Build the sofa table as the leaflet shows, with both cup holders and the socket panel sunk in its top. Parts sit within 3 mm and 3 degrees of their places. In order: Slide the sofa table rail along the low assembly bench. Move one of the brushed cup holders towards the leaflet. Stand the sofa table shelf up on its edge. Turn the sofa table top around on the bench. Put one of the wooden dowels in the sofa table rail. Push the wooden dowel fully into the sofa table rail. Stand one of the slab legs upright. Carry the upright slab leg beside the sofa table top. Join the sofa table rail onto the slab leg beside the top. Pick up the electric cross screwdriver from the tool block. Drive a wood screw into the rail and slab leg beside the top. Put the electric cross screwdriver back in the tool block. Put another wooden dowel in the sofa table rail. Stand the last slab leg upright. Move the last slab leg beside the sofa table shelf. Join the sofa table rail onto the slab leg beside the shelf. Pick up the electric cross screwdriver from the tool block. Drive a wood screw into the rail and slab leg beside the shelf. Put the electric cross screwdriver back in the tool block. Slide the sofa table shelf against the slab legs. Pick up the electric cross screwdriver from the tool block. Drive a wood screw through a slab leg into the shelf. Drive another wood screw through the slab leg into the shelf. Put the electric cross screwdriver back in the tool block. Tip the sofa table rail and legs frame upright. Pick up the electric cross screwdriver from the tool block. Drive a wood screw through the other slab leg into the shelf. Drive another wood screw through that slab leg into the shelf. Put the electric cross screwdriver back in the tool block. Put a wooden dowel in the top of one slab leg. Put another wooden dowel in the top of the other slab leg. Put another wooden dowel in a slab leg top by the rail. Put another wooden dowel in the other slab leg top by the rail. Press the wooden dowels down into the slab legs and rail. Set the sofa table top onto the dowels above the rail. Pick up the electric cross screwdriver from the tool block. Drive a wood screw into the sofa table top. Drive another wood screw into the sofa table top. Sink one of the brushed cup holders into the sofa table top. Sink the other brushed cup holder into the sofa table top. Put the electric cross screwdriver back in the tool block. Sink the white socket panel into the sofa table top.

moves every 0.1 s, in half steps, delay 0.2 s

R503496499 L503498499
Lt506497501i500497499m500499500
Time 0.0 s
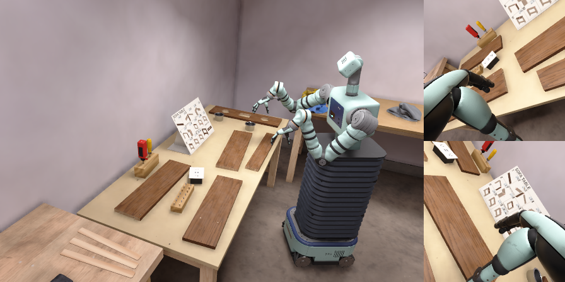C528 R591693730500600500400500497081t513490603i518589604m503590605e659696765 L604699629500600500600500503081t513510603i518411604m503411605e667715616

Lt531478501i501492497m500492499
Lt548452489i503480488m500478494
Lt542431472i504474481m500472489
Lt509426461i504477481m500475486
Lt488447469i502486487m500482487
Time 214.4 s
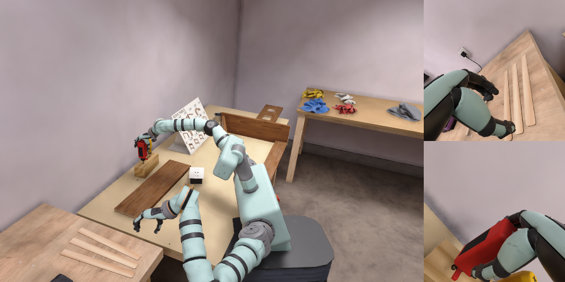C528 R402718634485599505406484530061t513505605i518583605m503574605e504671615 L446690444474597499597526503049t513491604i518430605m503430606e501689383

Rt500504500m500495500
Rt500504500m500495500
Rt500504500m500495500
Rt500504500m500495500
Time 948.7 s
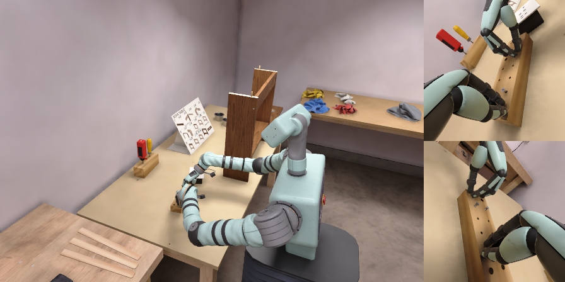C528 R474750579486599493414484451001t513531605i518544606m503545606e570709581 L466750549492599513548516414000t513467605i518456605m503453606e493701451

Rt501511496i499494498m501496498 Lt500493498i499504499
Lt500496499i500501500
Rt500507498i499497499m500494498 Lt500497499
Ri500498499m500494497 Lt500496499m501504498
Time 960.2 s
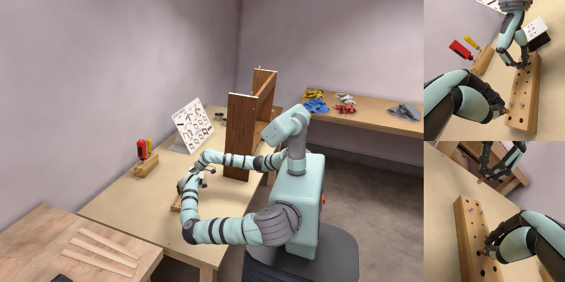C528 R474744579486599493414484452000t513535604i518547605m503543605e571707584 L468733548493599514548516414000t513465604i517457604m503451606e488695448

R506464494t500506498i499495498m500498499
R505478497t500505498
Ri499496498
hold
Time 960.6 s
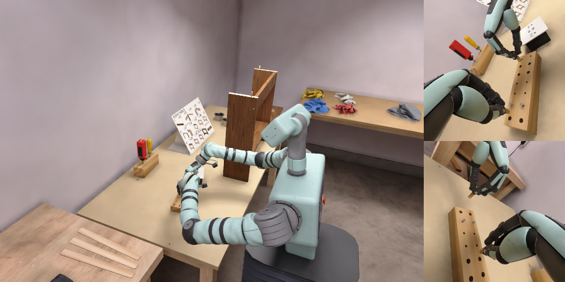C528 R476734578486599493414484452000t513535604i518548605m503543605e573703587 L468733548493599514548516414000t513465604i517457604m503451606e488695448

Ri500496499
hold
R501490498 L501488496
R501478498e495480496 L501478496e510488503
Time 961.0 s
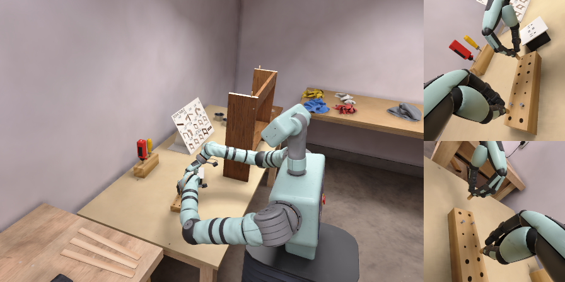C528 R476733578486599492414484452000t513535604i518548605m503543605e573703587 L468733548493599514548516414000t513465604i517457604m503451606e488695448

R501466496e497464495 L501468498501500503500e520478504
R503458497e498452493 L503458497e523466505
R503454497e496450492 L504454495e522460505
R501446496e496446492 L503446497e519454506
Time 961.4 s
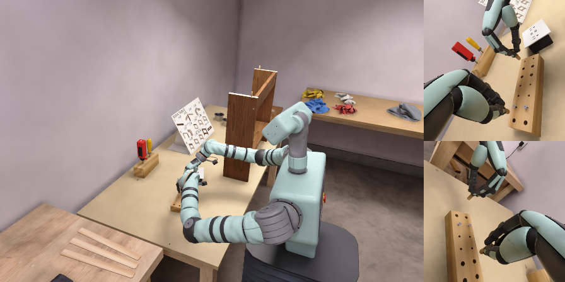C528 R476729578486599492414484452000t513535603i518547605m503543605e573698587 L468729549492599514548516414000t513465604i517457604m503451606e490693448

R501450498502500501500e496450492 L501452498e518454508
R501456498e497454491 L501458498e517456506
R501460498e495456490 L501458498e517456506
R501458496e495454490 L501458496e515456505
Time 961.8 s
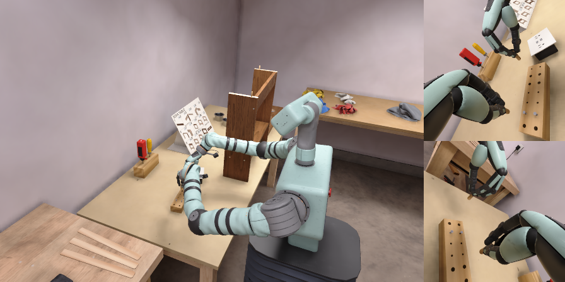C528 R476718578485599493414484452000t513536603i518547605m503543605e573687586 L468718548492599514548516414000t513465604i517457604m503451606e494683449

R501456496e495454490 L501458496e515456505
R501458496e495456490 L501460496e515456507
R501458498e495456490 L503458497e515456507
R501456498e495454490 L503456497e515456507
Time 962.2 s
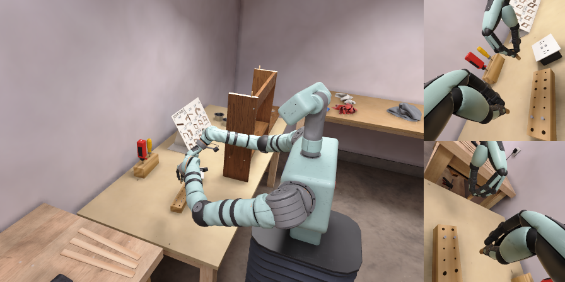C528 R476709578485599493414484452000t513536603i518547605m503543605e573676585 L468709548492599514548516414000t513465604i517457604m503451606e497673449

R503458499e495456490 L501458498e515454507
R503458497e495456490 L501460498e513454506
R501458496e494456492 L503458497e513456506
R501458496500500500500e492456491 L501458496e513456506
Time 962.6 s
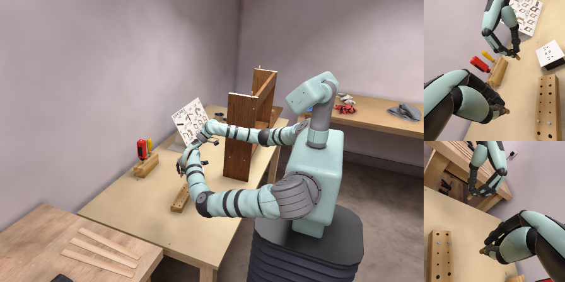C528 R476700578485599493414484452000t513536603i518547605m503543605e573666583 L468700548492599514548516414000t513465604i517457604m503451606e500664450

R501458498e494456492 L501458496e512456508
R501460498e494456492 L501458496e510456507
R501458496e494456492 L501458496e510456507
R503458497e494456492 L501458496e512456508
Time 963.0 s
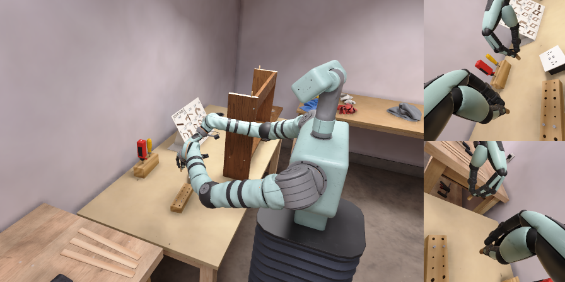C528 R476691578485599493414484452000t513536603i518547605m503543605e573656581 L468691548492599514548516414000t513465604i517457604m503451606e503654451

R503458497e494456492 L501458496500500500500e512458508
R501460496e492458491 L503462497e512460508
R501468496e493462489 L503470497e512462508
R501478498e494474492 L501478496e510474507
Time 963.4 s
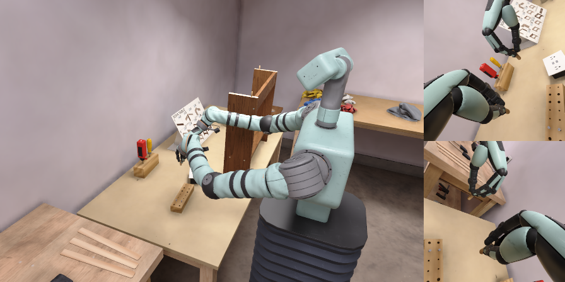C528 R476684578485599493414484452000t513536603i518547605m503543605e573647580 L468683548492599514548516414000t513465604i517457604m503451606e505645452

R501488498 L501488496e506492506
Le504504506
hold
L501492498500500500500
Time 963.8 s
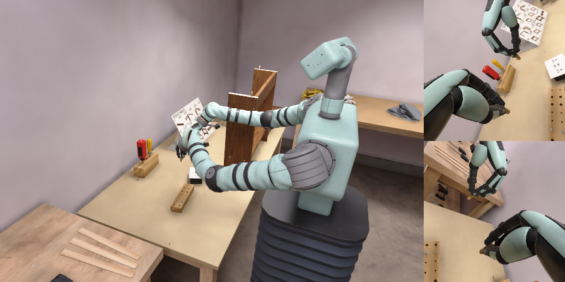C528 R476678578486599493414484452000t513536603i518547605m503543605e572641578 L468678548492599514548516414000t513465604i517457604m503451606e507640452

hold
hold
R502488492 L502488492
R502478486 L501480485
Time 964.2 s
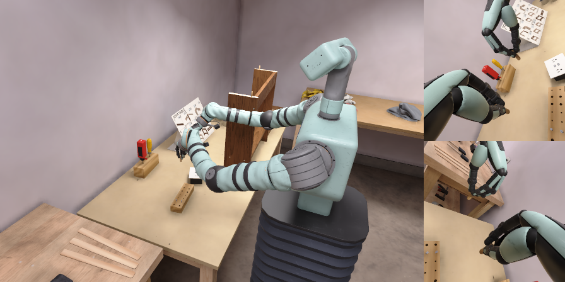C528 R476678578486599493414484452000t513536603i518547605m503543605e572641579 L468678549492599514548516414000t513465604i517457604m503451606e508640453

R503464478498502499500 L499464477500502500500
R504448470 L498448466502504501500
R502432461499502502500 L497432457t501494498e465486457
R501418452499504502500t500506498i499495498 L496420448502502501500t501493498i500504499m500504498e457474450
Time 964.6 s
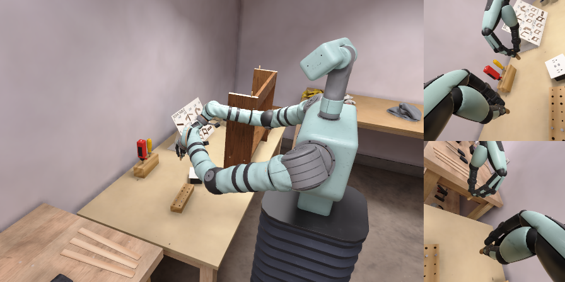C528 R476676576486599492414484452000t513536603i518547605m503543605e573640580 L468676547492599514548516414000t513465604i517457604m503451606e506641450

R503410446499504502500t501507498i499494498m501498499 L498412442503504499500t501492498e462474450
R503408444499504502500 L496408442503506499500
R503408446497504501500 L496406442i500504498
R503408446497504501500 L496406442500504500500m501505498
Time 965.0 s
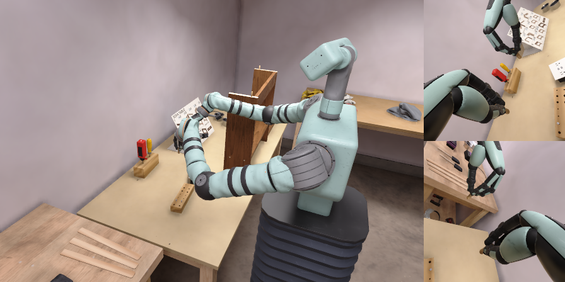C528 R476658566484598493412483455000t513536603i518547605m503543605e573635583 L467658536492598516545518413000t513464604i517458605m503451606e498637439

R501408446497504501500m500497499 L496408442502506501500
R503408446497504501500 L496406442t501492497
R503406444 L494406441500504500500
R503408444499502502500 L496408442500506500500
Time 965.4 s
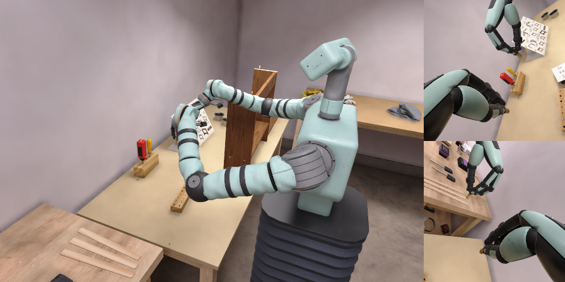C528 R476638555483598492411481458000t514536604i518547605m504543605e570626585 L465638523491598518542520411000t513464604i518457604m504451606e492631429

R503410446499504504500 L496408442503504499500m500505498
R502410448499504504500e465452484 L495408444503504499500
R503420453497504501500 L497418451502504501500
R502434461t500505498i499495498m500498499 L498434460
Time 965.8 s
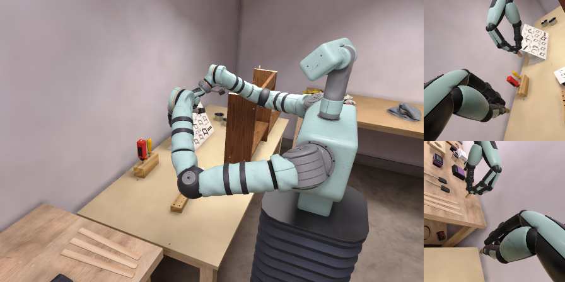C528 R476618543481598492410479461000t514536604i518547605m503542605e563614585 L464618511492598520539521410000t513464604i518457605m504451606e487620421

R502452473499502502500i499496498m500499499 L499450470500502500500
R504466482t500504499 L500466481
R503480490 L501480490
R503492497i500495499 Le501504504
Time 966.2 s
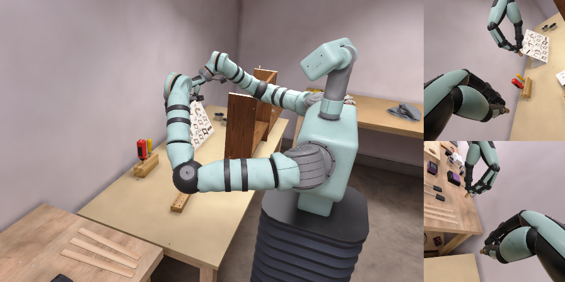C528 R476604534480598492409478464000t513536604i518547605m503542605e558605582 L463604502492597521537522410000t513464604i518457605m503451606e485611415

hold
hold
hold
hold
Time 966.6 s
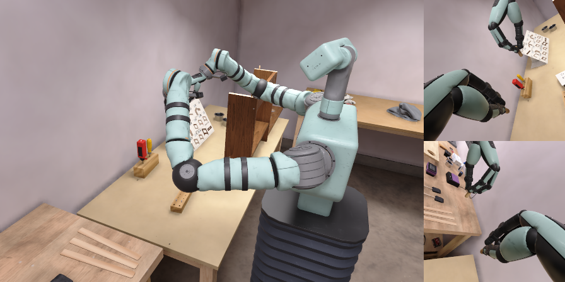C528 R476602533480598492409478464000t513536604i518548605m503543604e557603581 L463602501492597521537522410000t513464604i518457605m503451606e485610415

hold
L504498499
R504498499
hold
L503496499
R503496499
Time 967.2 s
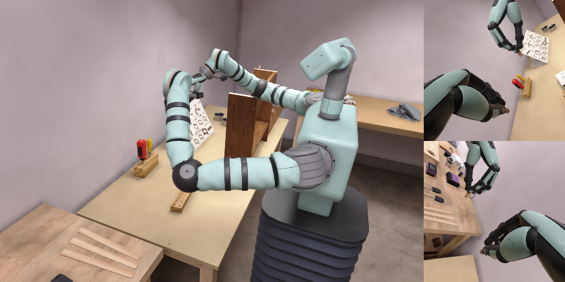C528 R477602533480598492409478464000t513536604i518547606m503543604e557603581 L463602501492598521537522410000t513464604i518457605m503451606e485611415

hold
B500496500
B499491500
B498486501
B498480501
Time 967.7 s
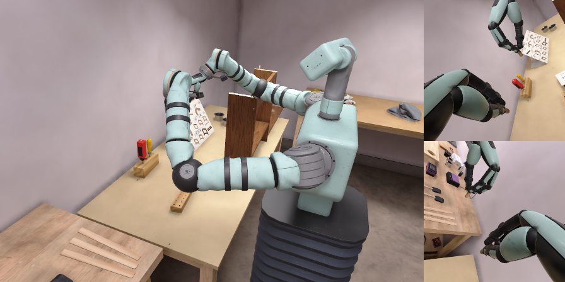C528 R477602533480598492409478464000t513536604i518547606m503543604e558603582 L463602501492597521537522410000t513464604i518457605m503451606e486610415

B498474500
B498469501
B497465501
B496460501
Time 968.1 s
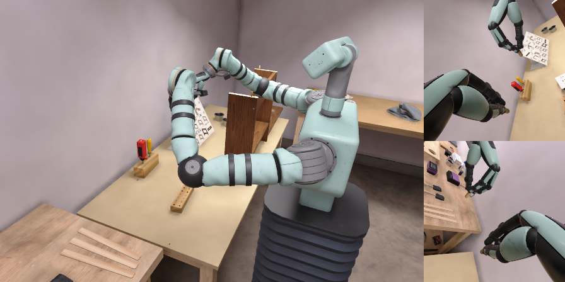C528 R481602540480598492410478464000t513536604i518547606m503543604e562603590 L467602508492597521537522410000t513464604i518457605m503451606e490610423

B496455501
B496451501
B495447502
B495443502
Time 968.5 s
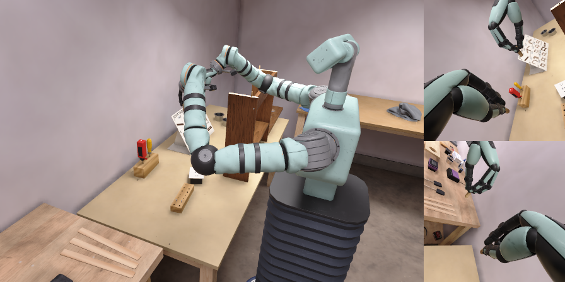C528 R487602554480598492410478463000t513536604i518547606m503543604e569603605 L474602521492598521537522410000t513464604i518457605m503451606e498610438

B495440501
B495437501
B494435502
B494433502
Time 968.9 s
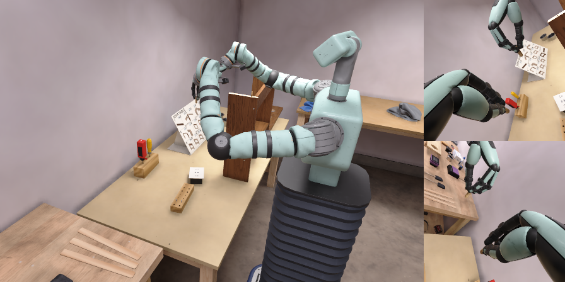C528 R500602578480598491410478463000t513536604i518547606m503543604e581603627 L487602545492598521538522410000t513464604i518457605m503451606e510610460

B494431502
B494430502
B494428502
B494429502
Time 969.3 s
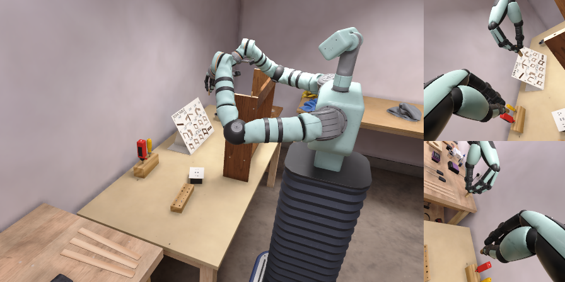C528 R514602604480598491410478462000t513536604i518547606m503543604e594603654 L500602572492598520538522410000t513464604i518457605m503451606e524610486

B493428502
B494429502
B494430502
B494431502
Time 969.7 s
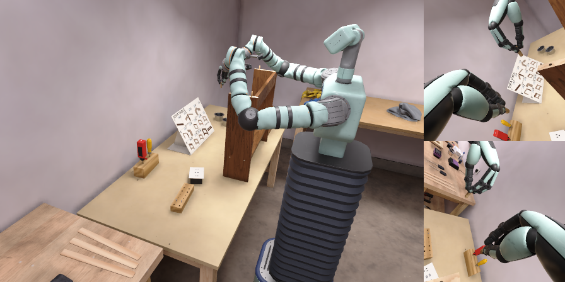C528 R528602633480598491410478462000t513536604i518547606m503543604e608603682 L515602600491598520539522410000t513464604i518457605m503451606e539610514

B494433502
B494435501
B494438501
B495441502
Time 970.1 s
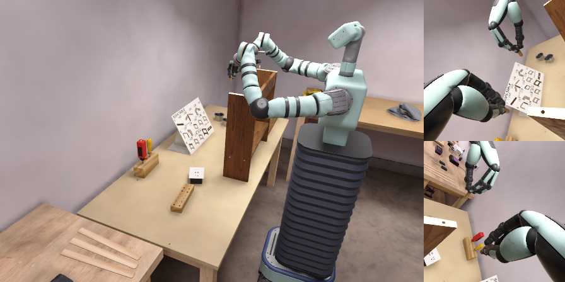C528 R542602660480597491411478461000t513536604i518547606m503543604e621603710 L529602627491598520539522411000t513464604i518457605m503451606e554610542

B496444502
B496448501
B495452501
B496456501
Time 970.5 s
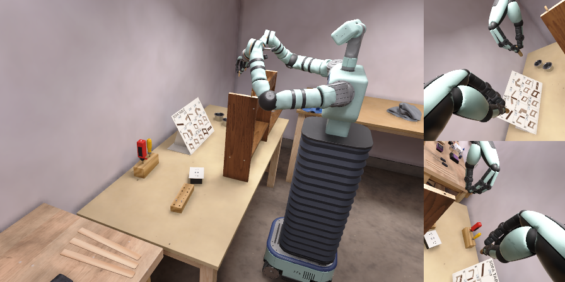C528 R554602684480597491411478461000t513536604i518547606m503543604e632603734 L541602651491598520540522411000t513464604i518457605m503451606e566610565

B497460501
B497465501
B497470501
B498476501
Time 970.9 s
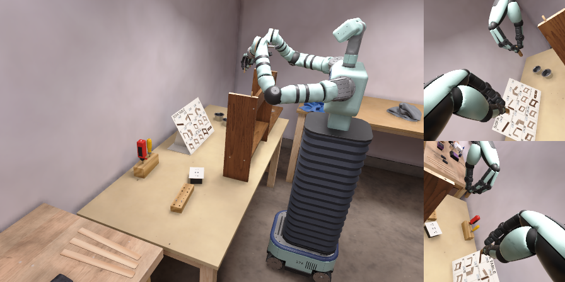C528 R562602702480597491411478460000t513536604i518547606m503543604e641603752 L550602669491598520540522411000t513464604i518457605m503451606e575610583

B498481501
B499486500
B499492500
hold
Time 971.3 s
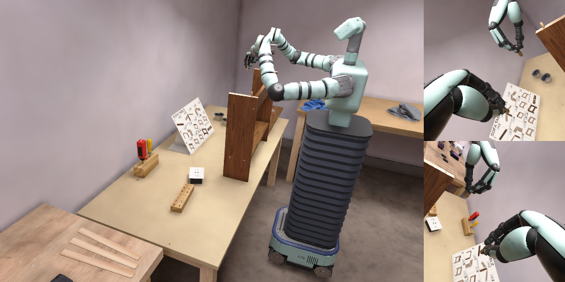C528 R567602712480597490411478460000t513536604i518547606m503543604e645603762 L554602679491598520540522411000t513464604i518457605m503451606e580610593

hold
hold
hold
hold
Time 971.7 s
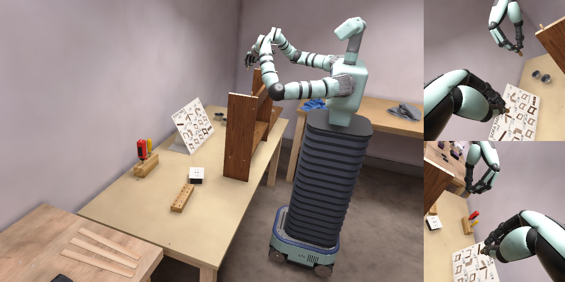C528 R568602713480597491411478460000t513536604i518547606m503543604e646603764 L555602680491598520540522411000t513464604i518457605m503451606e581610595

hold
R511500510 L509500511500502500500
R521502519501500498500 L512502523500506500500
R534504532501500496500 L517506537502510501500
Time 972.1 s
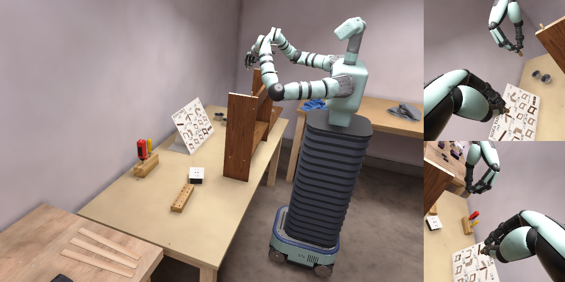C528 R568602713480598491411478460000t513536604i518547606m503543604e646603764 L555602680491598520540522411000t513464604i518457605m503451606e581610595

R545508544502500494500 L525510552502514501500
R556512560502500494500t500506498m501498500 L530512571502518501500
R567516572502500492500i499494498 L534516584504520501500
R572518578501500490500t500507497 L538518590504522501500
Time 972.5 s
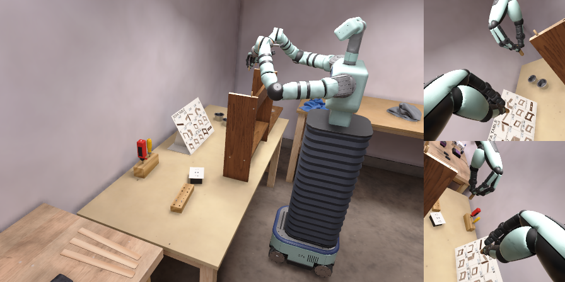C528 R574604720482598491410480460000t513536604i518547606m503543604e653604770 L558604688493597521533523408000t513464604i518457605m503451606e581611601

R573518578501500490500t500508497m500497499e579510536 L538518590504524501500e519514578
R572518578503500490500i499493497e581510530 L537518588504522501500
R569518573503500490500e579504523 L536518585504522501500
R563518565503500490500 L532516576505520504500
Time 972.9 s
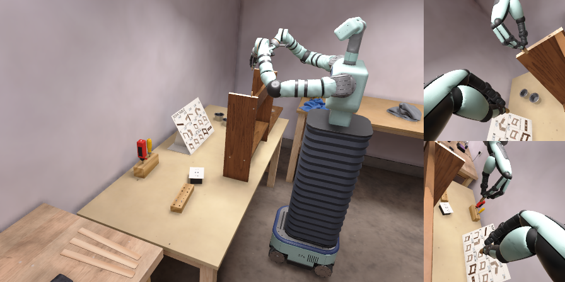C528 R590608737488599492409486460000t514536604i518548606m504542605e671606779 L566609708497597524517524405000t513464604i518457605m503451606e584614617

R554518555502500492500 L528514564506516502500
R541522541502500494500 L521512547504512501500e510486533
R527520526501500496500 L514504530502508501500
R513516511501500496500t500506498i500494498m500498499 L505500512502504501500
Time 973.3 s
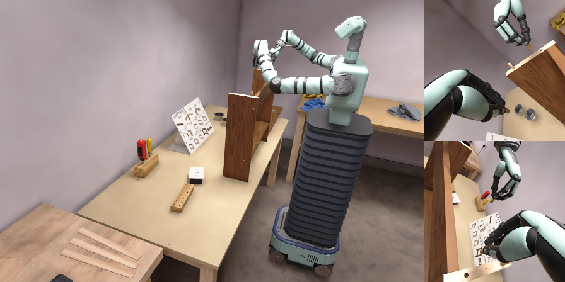C528 R603613752493600494409491460000t514536604i517547605m503542605e688606783 L573613726500596526502526404000t513464604i518457605m503451606e589613631

R506510502t500505498i500495498m500499499 L502496501502502501500
R503510499
R501506496
hold
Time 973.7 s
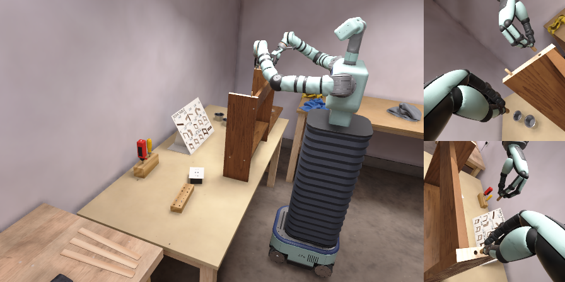C528 R607617756495600494409493460000t514536604i518547605m503542605e693608784 L575614731500596527498527404000t513464604i518457605m503451606e590611634

hold
hold
hold
R501498496
R502500494
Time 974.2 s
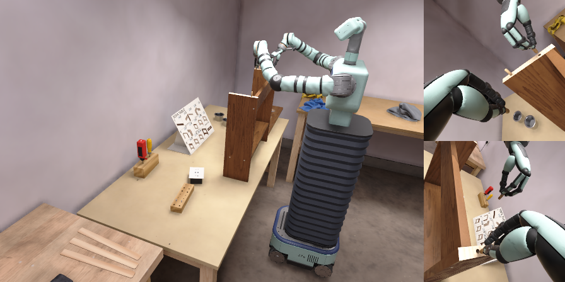C528 R607618756495600494408493460000t514536604i518547605m503542605e693609784 L575614731500596527498527404000t513464604i518457605m503451606e590611634

R502500494
R502502494
R502502494
R502500494
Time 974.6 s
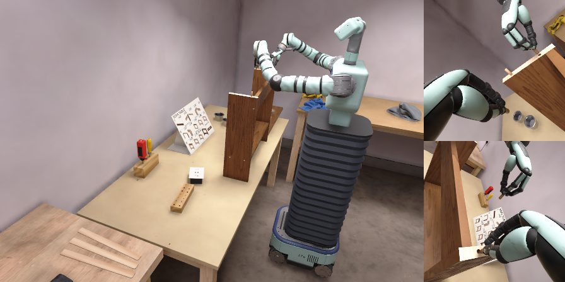C528 R607619756495600494408493460000t514536604i518547605m503542605e693609784 L575614731500596527498527404000t513464604i518457605m503451606e590611634

hold
hold
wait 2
R500496494
hold
